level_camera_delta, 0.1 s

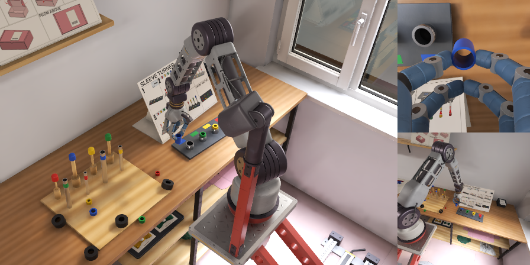R -19 1303 1495, 0 100 0, -69 0 -72, 20, tips 18 -18 146, 18 18 146, -18 5 142, -18 -6 142. Base. Camera 1425, 4 65 76, 100 -6 0

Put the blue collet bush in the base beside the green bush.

R521518525500500500485t500516493i500476490m500489494r500510495 B500500500
